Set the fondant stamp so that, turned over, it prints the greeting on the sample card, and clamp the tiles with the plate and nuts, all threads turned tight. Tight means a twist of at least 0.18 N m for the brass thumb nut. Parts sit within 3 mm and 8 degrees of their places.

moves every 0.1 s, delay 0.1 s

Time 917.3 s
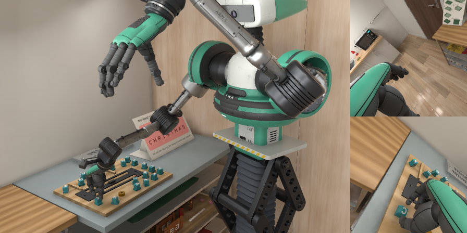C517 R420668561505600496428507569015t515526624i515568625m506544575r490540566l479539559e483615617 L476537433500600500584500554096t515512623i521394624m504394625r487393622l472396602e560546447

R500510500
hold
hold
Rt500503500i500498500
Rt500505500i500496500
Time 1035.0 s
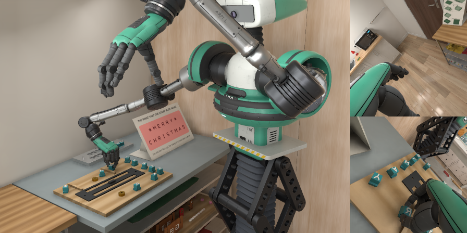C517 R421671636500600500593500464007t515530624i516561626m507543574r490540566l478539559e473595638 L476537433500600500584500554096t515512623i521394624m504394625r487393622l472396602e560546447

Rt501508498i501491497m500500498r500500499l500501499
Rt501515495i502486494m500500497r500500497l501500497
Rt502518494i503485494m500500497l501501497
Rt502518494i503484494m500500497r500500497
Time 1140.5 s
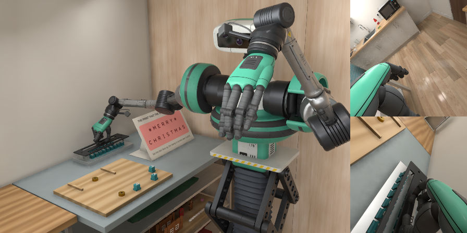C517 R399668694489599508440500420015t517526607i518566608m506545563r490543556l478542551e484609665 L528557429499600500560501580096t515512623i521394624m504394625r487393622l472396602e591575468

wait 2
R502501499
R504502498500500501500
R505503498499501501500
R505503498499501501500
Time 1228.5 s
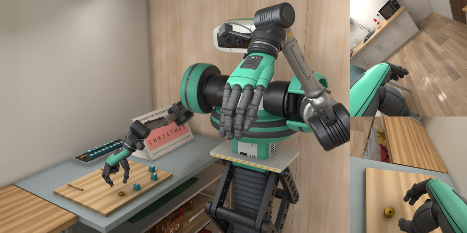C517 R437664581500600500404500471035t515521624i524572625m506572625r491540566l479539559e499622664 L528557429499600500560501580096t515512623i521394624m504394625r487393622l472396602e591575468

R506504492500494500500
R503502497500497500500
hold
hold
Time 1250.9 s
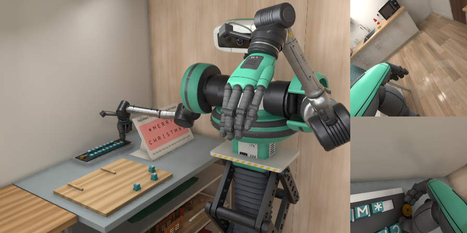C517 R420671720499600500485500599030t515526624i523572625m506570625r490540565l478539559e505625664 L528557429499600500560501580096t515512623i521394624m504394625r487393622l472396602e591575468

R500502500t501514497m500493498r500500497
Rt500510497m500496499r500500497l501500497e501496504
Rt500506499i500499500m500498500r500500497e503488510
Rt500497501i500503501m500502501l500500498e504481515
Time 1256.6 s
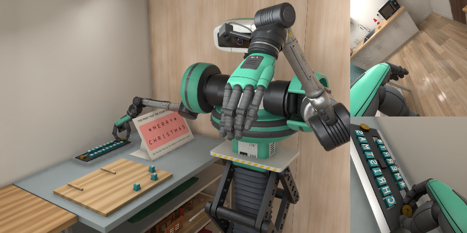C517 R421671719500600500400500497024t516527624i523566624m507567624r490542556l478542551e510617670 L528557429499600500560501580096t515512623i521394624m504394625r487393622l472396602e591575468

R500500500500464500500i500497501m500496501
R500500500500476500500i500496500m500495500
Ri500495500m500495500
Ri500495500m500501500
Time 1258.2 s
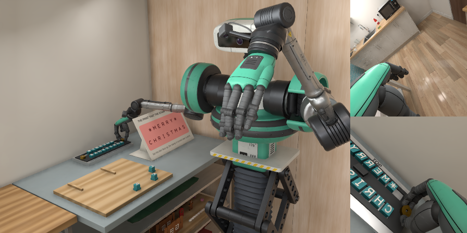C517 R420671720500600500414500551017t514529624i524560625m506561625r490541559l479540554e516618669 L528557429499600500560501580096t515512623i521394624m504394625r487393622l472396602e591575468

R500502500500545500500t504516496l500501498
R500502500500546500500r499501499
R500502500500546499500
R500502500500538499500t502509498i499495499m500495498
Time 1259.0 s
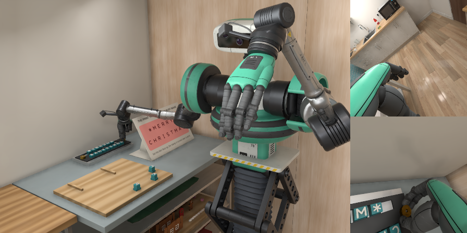C517 R420671720499600500486500599020t514527624i524562625m506562625r491541557l478541552e504625663 L528557429499600500560501580096t515512623i521394624m504394625r487393622l472396602e591575468

Rt501498500i500503500m500503500
Rt501495500i500507500m500507500r499500503l501499502
Ri500508500m500508500r499499504l501498503
Rt501495500i500507500m501507500l500499505
Ri500505500m501503500r500500505
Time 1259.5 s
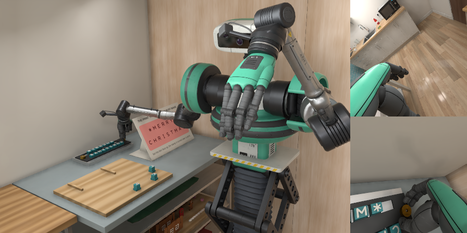C517 R420671720499600500486500599031t515523624i524569625m506570625r490540560l479539555e504625663 L528557429499600500560501580096t515512623i521394624m504394625r487393622l472396602e591575468

Rm500499500r500500504l500500503
Rt500502500i500502500m500499500r500500504l501500503
Rt500508499i500497500m500497499r500500501l501500501
Rt501515497i499494499m500495498r500501498l500501498
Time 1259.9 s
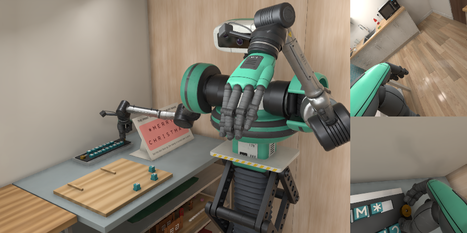C517 R420671720499600500486500599033t515522624i524571625m506570625r490540565l479539559e504625663 L528557429499600500560501580096t515512623i521394624m504394625r487393622l472396602e591575468

Rt501517496i499492499m500493498r500500497l501500497
R500501500t501511497m500496499r500500497l501500497
Rt501508499i500498500r500500497l501500498e503492507
Rt501504499i501500500m500500501r500500497l500500498e504483514
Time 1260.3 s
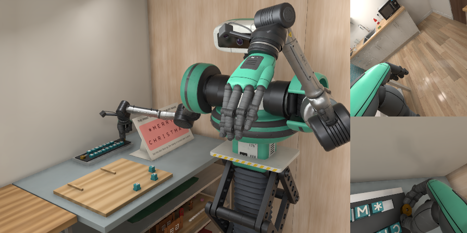C517 R421671720499600500486500599020t515530623i523565624m506565624r490540562l479539556e504625663 L528557429499600500560500580096t515512623i521394624m504394625r487393622l472396602e591575468

Rt500497501i501503501m500503501r500500497l500500498e505478517
Rt500496501i500504501m500504501r500501499l500501499e503477516
Rr500501502l500500502e502481512
R500501501r500500504l500500503
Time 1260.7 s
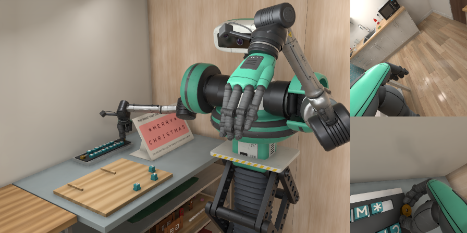C517 R420671720499600500486500599025t515528624i523567625m506568625r490541559l479540554e506618669 L528557429499600500560501580096t515512623i521394624m504394625r487393622l472396602e591575468

Rr500500504l500499503
Rr500500503l500500502
Rl500500502
hold
R500501500500499500500
R500501500500486500500e510509497
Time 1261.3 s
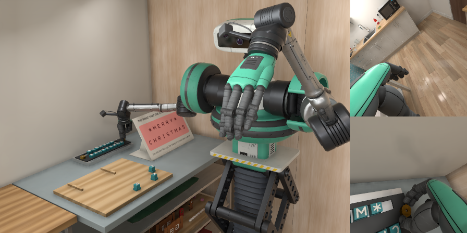C517 R420671720499600500486500599027t515527624i523568625m506569625r490541564l478539559e507615670 L528557429499600500560501580096t515512623i521394624m504394625r487393622l472396602e591575468

R499500500500468500500e520515494
R500500500500457500500t500499500r500500501e525512496
R500500500500454500500e521507497
R500500500500454501500t500498500i501500500r500499501l500500501e515502500
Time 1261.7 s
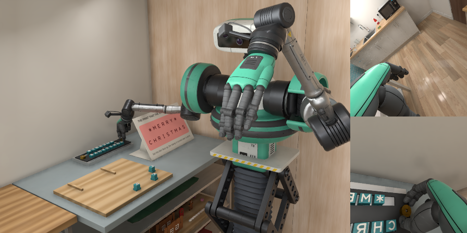C517 R420671720500600499453500588028t515526624i523569625m506569625r490541565l478539559e513619669 L528557429499600500560501580096t515512623i521394624m504394625r487393622l472396602e591575468

R499500500500454501500e506502499
R500500500500454501500
R500500499500455501500i500501500
R500500500500455501500t499500500
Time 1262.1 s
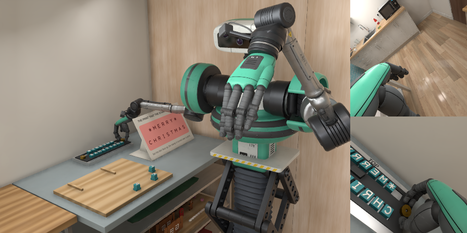C517 R420671720501600500410501543029t516525624i524569625m506569625r490540566l478539560e516619669 L528557429499600500560501580096t515512623i521394624m504394625r487393622l472396602e591575468

R500500500500455501500t499501500i500499500m500499500
R500500500500458501500t499504500m500496500
R500500500500462501500i500501500
R500500500500468500500t499504500m500496500
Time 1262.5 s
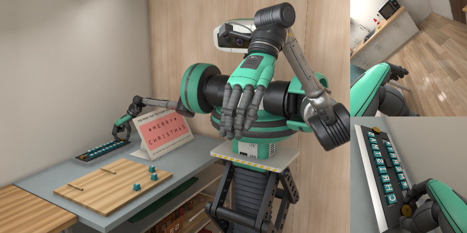C517 R421671720500600500401500484027t516526624i524568625m506568625r490540566l478539560e505614671 L528557429499600500560501580096t515512623i521394624m504394625r487393622l472396602e591575468

R500500499500481500500t499499500m500496500
Rm500496500
R500500501m500496500
Rt500505499i500499500m500499500
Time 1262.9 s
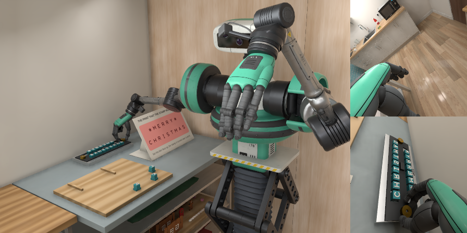C517 R421671719499600500410499456025t515526624i524570625m506563625r490540566l478539560e493608671 L528557429500600500560501580096t515512623i521394624m504394625r487393622l472396602e591575468

R501500501500501500500t501512497i499495499m500497498r500501498l501500498
R500500501500506500500t501518495i499492498m499494496r500500497
R499500501501518500500m499492497l501500497
R499501500501530500500m499491497r500500497
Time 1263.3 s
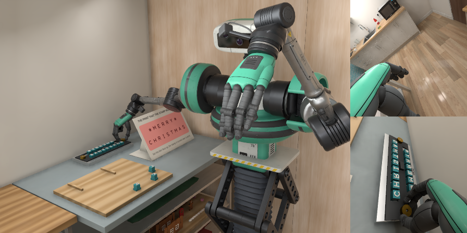C517 R421671720500600500409499459019t516530624i523565624m506563625r491540564l479539558e494608671 L528557429499600500560501580096t515512623i521394624m504394625r487393622l472396602e591575468

R499500499500539500500r500500497l500500498
R499500500499543500500l500500498
R499500500499544500500r499500497l500500498e530512497
R499500500500545501500i500497500m500491496l500501498
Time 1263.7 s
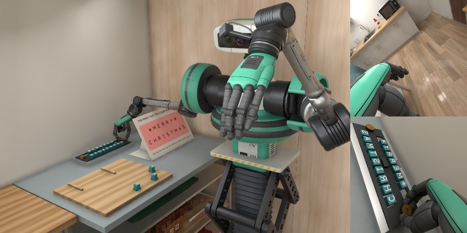C517 R421671720501600500400501506018t516530624i523564624m505563625r491540561l479539555e511616671 L528557429499600500560501580096t515512623i521394624m504394625r487393622l472396602e591575468

R498500500500545501500
R498500501500545500500t500515496r500501498l500501498
R499501501500545500500
R499501501500546499500
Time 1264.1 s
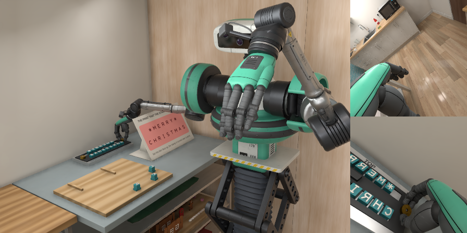C517 R421671720499600500422500563017t516530624i523563624m506563625r490540558l478541553e517620668 L528557429499600500560501580096t515512623i521394624m504394625r487393622l472396602e591575468

R499501501500546499500r500501499l500501499
R499501501500544499500t501513496i499499499m500492497
R500500501500531499500t501506499i500499500m500497499
R500500501500513499500t501500500i500501500m500501500r500499501l500499501
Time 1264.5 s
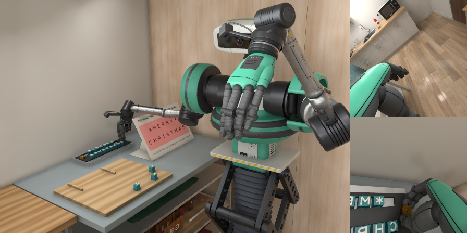C517 R420671720499600500473499596018t515530624i523562624m506563625r490541557l478542552e508624665 L528557429499600500560501580096t515512623i521394624m504394625r487393622l472396602e591575468

R500500501500489499500t501499500i500501500
R500500501499470499500t501499500i500502500m500502500
R501500501499459499500t501499500i500503501m500502500
R502500500500455500500t500498500m500503500
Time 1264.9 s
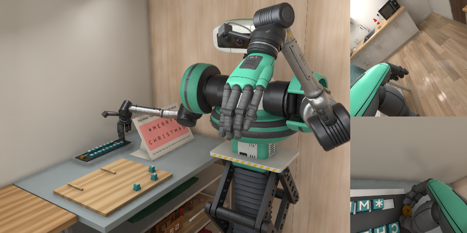C517 R420671720499600500466500594021t515527624i523564624m506564625r490540558l478541553e509624665 L528557429500600500560500580096t515512623i521394624m504394625r487393622l472396602e591575468

R502500500500454500500i500501500
R501500501500454500500m500501500
R501500501499455501500
R501500500499455501500t499499500i500501501m500501500r500500503l501499502
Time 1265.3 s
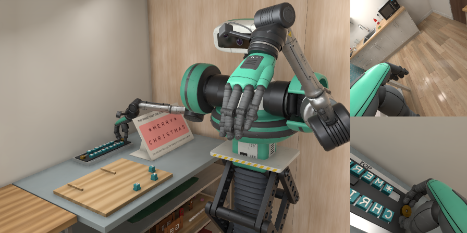C517 R420671720501600500418500557026t516526624i523566624m506567625r490540558l478541553e516619669 L528557429499600500560501580096t515512623i521394624m504394625r487393622l472396602e591575468

R501500500499455501500i500502501r500499504l501498503
R500499500500454501500t500502500m501499500r500500508l501499507
R500499500500458501500t500505500i500496500m501496500
R500500500500462500500t500505500l500500503
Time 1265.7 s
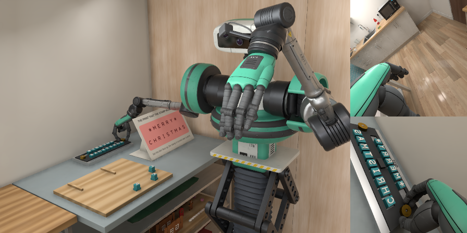C517 R421671720500600500400500498027t515526624i523567625m506568625r490539562l479539556e509615671 L528557429499600500560501580096t515512623i521394624m504394625r487393622l472396602e591575468

R500500499500468500500t500505500i500495500m500495500
R500499499500481500500t499499500i500495500m500495500
Ri500495500m500495500
Ri500497500m500501500
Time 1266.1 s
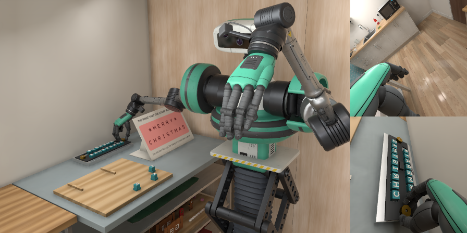C517 R421671719499600500410499457020t516528625i523562625m506563625r490540566l478539560e494608671 L528557429499600500560501580096t515512623i521394624m504394625r487393622l472396602e591575468

R501500500500501500500t499510498i500499499m500498499r500500499
Rt500517496i499497498m499495498r500500497l501501498
R500501501500506500500t501518495i499495498m499493497
R499501501500518499500t501513496r500500497l501500497
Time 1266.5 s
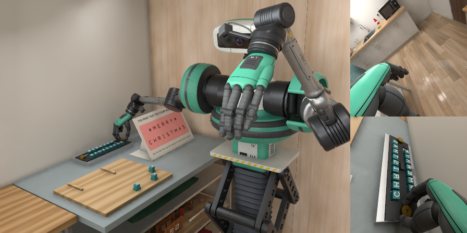C517 R421671719499600500410499457018t516529625i524561625m506562626r490540565l479539559e494608671 L528557429499600500560501580096t515512623i521394624m504394625r487393622l472396602e591575468

R499501501500530499500t500513496r500500497l500500498
R500501501500539500500t500515496i499493498m500493497r500500497l500500498
R500501500500543501500t500517495m500492497r500500497l500500498e540520496
R500501500500544501500t500518495i499492498r500500497l500501498e530518493
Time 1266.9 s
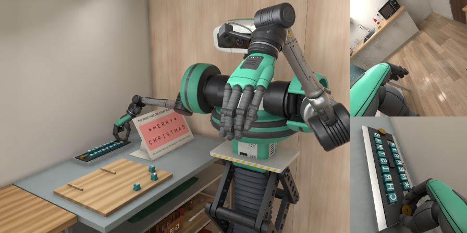C517 R421671720501600500400501491017t516529624i524561625m506562625r490540561l479540556e507614671 L528557429499600500560500580096t515512623i521394624m504394625r487393622l472396602e591575468

R499501501500545500500t501517495l500501498
R499501501500545500500m500491496r500501498l500501498
R500501501500545500500
R500501501500545500500r500501498l500501498
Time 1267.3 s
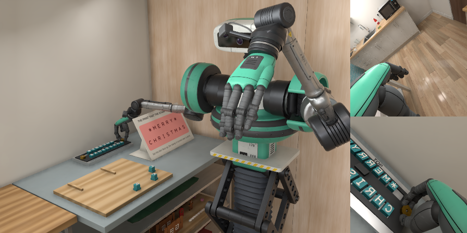C517 R420671720500600500413500550016t516530624i524560625m506562625r490540558l479541553e516619668 L528557429499600500560501580096t515512623i521394624m504394625r487393622l472396602e591575468

R500501501500546500500
R500501501500546499500
R501501501500544499500t502515496i498494498m499492497r499501500
R501501501500531499500t501506499i499498499m500497499
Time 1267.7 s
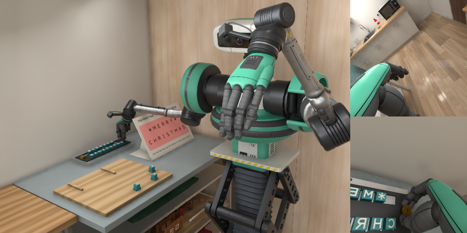C517 R420671720499600500459499591016t515530624i524560625m507562625r491541556l478542551e511624665 L528557429499600500560501580096t515512623i521394624m504394625r487393622l472396602e591575468

R501501501500515499500t500499500i500501500m500501500r500500501
Rt500499500r501499500
Rt500499500i500502500m500502500
Rt500498500i500502500m500502500
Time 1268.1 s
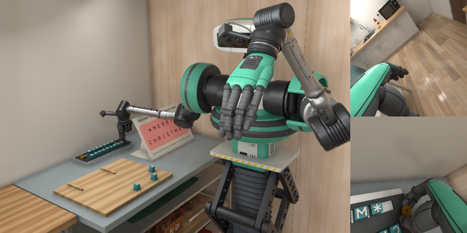C517 R420670720499600501486499599020t515528625i524561625m507564625r490541557l478542551e504625663 L528557429499600500560501580096t515512623i521394624m504394625r487393622l472396602e591575468

Rt500496500i500505500m500504500r500500501l500500501
R500501500t499494500i500507500m500504500r499499504l500499501
Rl501498505
Rt499495500i500504500r500500506l500499503
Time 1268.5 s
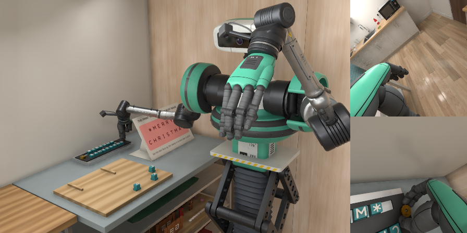C517 R421671720499600501486499599026t516525624i524566625m507568625r491541558l478541552e504625663 L528557429499600500560501580096t515512623i521394624m504394625r487393622l472396602e591575468

Ri500503500l500499502
Rr500501503l500500502
Rt499499500i499502500r500500502
Rt500501500r500500502l501499504
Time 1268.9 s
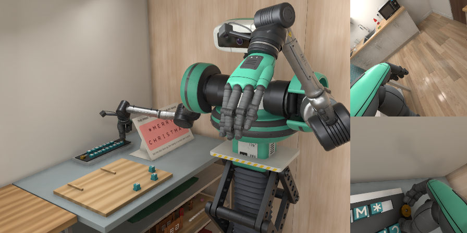C517 R421671720500600500486500599033t515522624i524570625m507569625r491541564l478540556e504625663 L528557429499600500560501580096t515512623i521394624m504394625r487393622l472396602e591575468

Rt500506499i500498500m499498499r500500501l501499502
Rt501510498i500495499m499496498r500500498l500500499
R500501500500493500500t501513497i500494499m500495498l501500497
R500500500500477500500t500498501i500500501m500502501r500500501l500500502
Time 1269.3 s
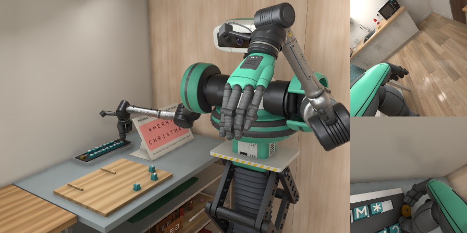C517 R421671720500600500486500599026t515527623i524569625m506567624r491540565l479539558e504625663 L528557429499600500560501580096t515512623i521394624m504394625r487393622l472396602e591575468

R500499501500462500500t500495502i500503502l500500502
R500499501500455500500i501504501l500500502
R500500500499454501500i501503500l500500501
R500500500499458501500t500500499i501502500
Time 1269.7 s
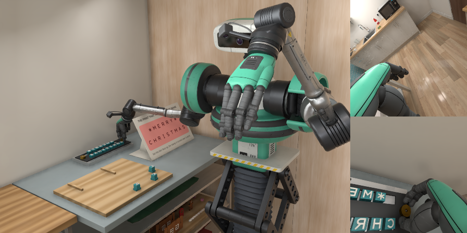C517 R421670720500600500446500584029t515524625i523568626m506568625r491540566l479539559e512624665 L528557429499600500560500580096t515512623i521394624m504394625r487393622l472396602e591575468

R500500501500474501500i500502500
Rt499501500i500501500
hold
hold
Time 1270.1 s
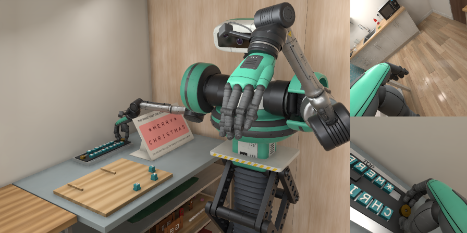C517 R420671720500600500418500557030t515524624i524570625m506569625r491540566l479539560e516620668 L528557429499600500560501580096t515512623i521394624m504394625r487393622l472396602e591575468

Rt500498500i500501500m500502500
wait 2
Rt500498500
R500498500i500499500
R500493500
